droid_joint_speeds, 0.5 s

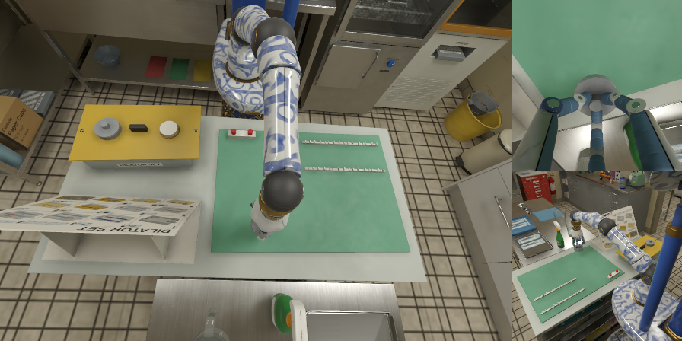R joints -13 56 -14 49 12 75 -40, 678 77 106, 1 0 -100, 75 66 1, 16, tips 0 -17 146, 13 7 146, -14 8 146. Torso joints 583. Base. Camera 811 1 732, -42 7 -91, -2 100 8

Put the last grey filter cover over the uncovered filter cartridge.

[0.11, -0.60, -0.04, 0.88, -0.07, -0.27, -0.27, 0.99, 0.000, 0.000, 0.000, 0.000, 0.000, 0.000, 0.000, 0.000, 0.000, 0.000, 0.000, 0.000, 0.000]
